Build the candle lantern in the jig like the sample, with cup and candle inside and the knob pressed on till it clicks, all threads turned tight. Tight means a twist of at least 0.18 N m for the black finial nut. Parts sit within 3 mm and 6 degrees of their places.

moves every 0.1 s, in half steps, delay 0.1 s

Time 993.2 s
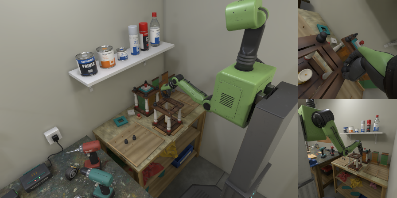C536 R522709550512597520414500551018t515530624i525563626m506562625r490540562e586676477

R502500502486524509500t503524491i497486495r500501497
R502500504485528511500t504525491m499488495
R504500504485528513500t505527489i497485494m499487494r500501498
R504498502487528513500t506527489r500501498
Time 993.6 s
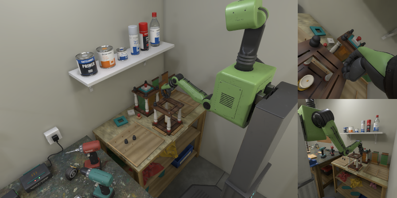C536 R522709550508599509423500564017t513530624i524563626m507562625r490541558e586675479

R502498502487528515500t507527490i497484495
R502498502487530515500t508526490m499486494r500501499
R504498502489530517500
R504500502489528517500
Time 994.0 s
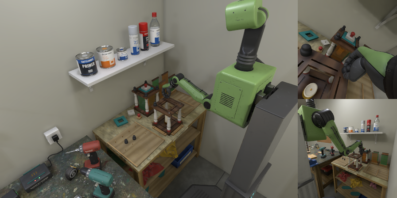C536 R522709550498600499438500579017t512531624i524562626m506562625r490542557e587675479

R504500502491528516500
R504500500491528516500t509527490i497484494r500501499
R504500500491526516500
R502500500493520512500
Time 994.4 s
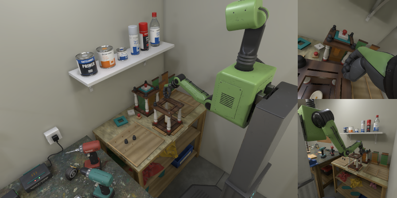C536 R522709550485599493456500590016t512531624i525562626m506562625r490543556e590676479

R502500500497514510500t510527489m500487494
hold
hold
Rt510526490
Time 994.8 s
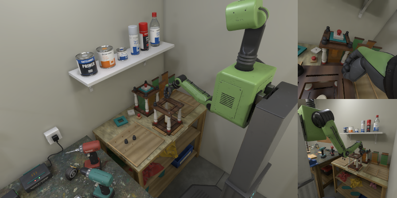C536 R523709550477597492465500594016t512531624i525562626m506562625r490543555e591677478

Rt505513497i498493498m499494498
Rt499500500i500501500m499500500
Rt500498500i500502500m500502500
Rt500498500i500503500m500503500
Rt501497500i500504500m501504500
Rt502492500i500509499m500509500r500499503
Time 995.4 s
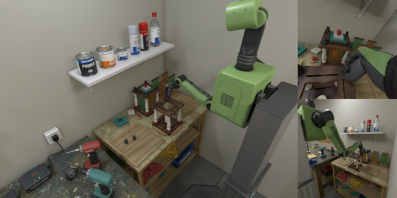C536 R522709550477597492465500594022t511528624i525565626m506565625r490543555e591677478

Rt503491500i499508499r500497506
Rt502495500r500497507
Rt502499500i499502500r500498506
Ri499500500r500500505
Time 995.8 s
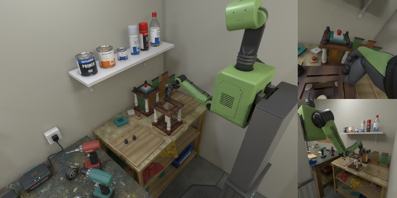C536 R522709550477597492465500594038t514520624i524573625m506573625r490540562e591677478

R500500500500496498500
R500500500502490492500
R498498500505482488500
R496498498509472484500
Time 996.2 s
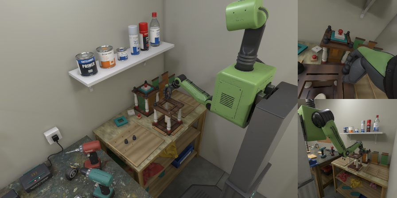C536 R523709550481598492461500592037t515521624i524573625m506573625r490540566e591677478

R494498498513464479500
R492498496515458475500
R494500496517456475500
R496500496521454477500
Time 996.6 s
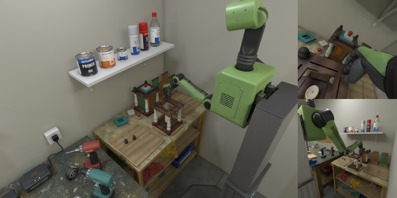C536 R522709550499600499438500578037t515521624i524573625m506573625r490541566e588675479

R498500496521458481500
R498500494521462483500
R498500494517470487500
R498500496514478491500
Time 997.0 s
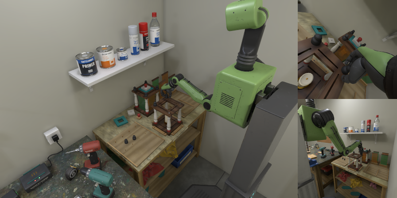C536 R522709550510598516418500557037t515521624i524573625m506573625r490541566e586675478

R498500498508488496500
hold
hold
R500500500500500500500t500504500i500495500m500495500
hold
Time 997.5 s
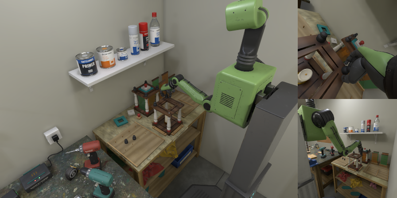C536 R522709550512597521414500550037t515521624i524573625m506573625r490541566e586676477

Rt500504500
Rt500503500i500495500m500495500
Rt500503500m500495500
Rt500503500i500495500
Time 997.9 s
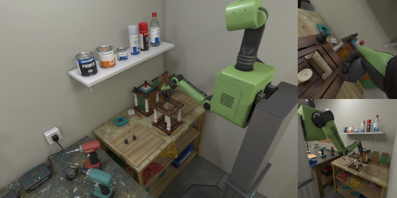C536 R522709550512597521413500550027t515525624i524567625m506568625r490541566e586676477

Rt500503500i500495500m500495500
Rt500504500i500495500m501500500
Rt500504499i499498499m500498499
Rt501515496i498493498m500493497r500500498
R502502500t502525491i498488495m499488494r500500497
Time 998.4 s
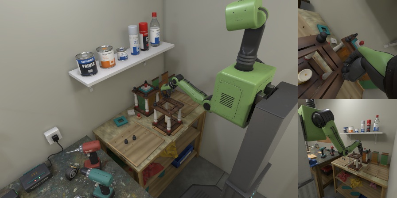C536 R522709550512597521413500550021t515528624i524563626m507564625r490540566e586676477

Rt503526490i498486495m499487494
Rt503526490i498485495m499486494r500500497
R502500502496506500500i498486495r500500497
R502500502492512504500
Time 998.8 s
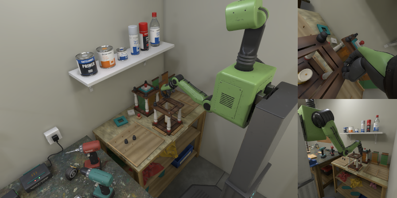C536 R522709549512597521414500550018t516530624i524562625m506563625r490541562e586676477

R502500504488518507500r500500497
R504498504486524509500
R504500504485528511500
R504500504487528513500r500501498
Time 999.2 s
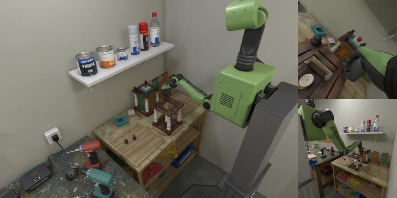C536 R522709550508599509423500564017t514530624i525561625m506563625r490541559e586675479

R504498504487528515500
R502498504487530515500
R504498504487530515500t507525491r500501499
R504498504489528515500
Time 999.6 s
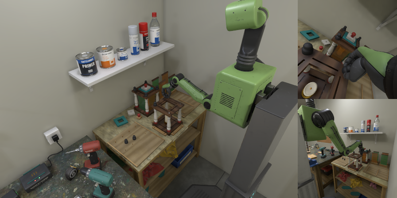C536 R522709550500600500437500577016t511531623i525561625m506563625r490542557e587675479

R504500504489528517500
R504500502489528517500t510525490m499485494r500501499
R504500502491528516500
R504500502491526516500
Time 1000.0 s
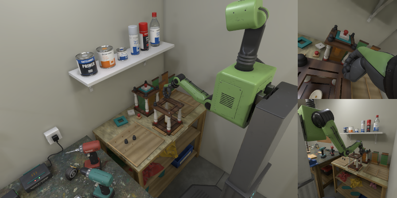C536 R522709550487599493453500588016t511531623i525561625m505563625r490543556e589676479

R504500502493520514500t511525490i496487495
R504500502497514510500
hold
hold
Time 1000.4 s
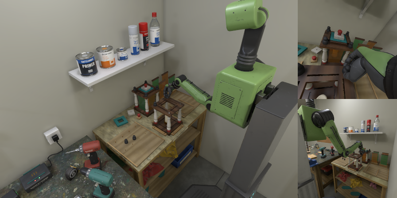C536 R522709550477597492465499594016t512531623i525562625m505563625r490543556e591677478

R500500502498502500500t510524491m501486494
Rt505512497i498493498m501493498
R502500502t500500499i500501500m500501500
R500500500t500499500i500501500m499502500
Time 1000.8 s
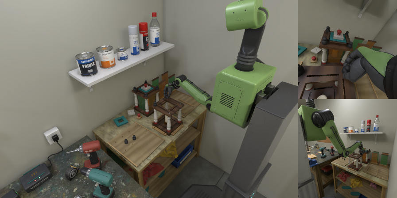C536 R522709550477597492466500594018t513530624i525563626m505562625r490543556e591677478

Rt500498500i500502500m499504500
Rt500497500i500503500m499505500
Rt501492500i500510499m500509500r500499503
Rt502492500i499509499m501507500r500499505
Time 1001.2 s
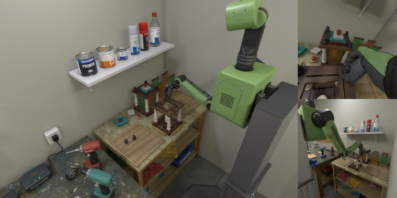C536 R522709550477597492466500594025t512527623i525566626m504567625r490543556e591677478

Rt502495501i499506500m502505500r500499505
Rr500499505
Rr500499505
Rt501500500r500499504
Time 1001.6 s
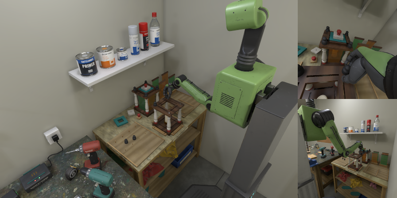C536 R522709550477597492466500594038t514520624i524574625m506573625r490541563e591677478

Ri499500500r500499503
hold
hold
R500488500t500498500i500501500m500502500
R500476500
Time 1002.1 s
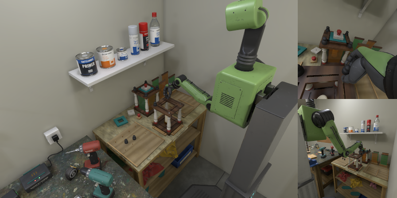C536 R522709550477597492466500594038t515520624i523574625m506573625r490540566e591677478

R500466500t500499500
R500464500
R498456502502500502500
R496450508504500504500
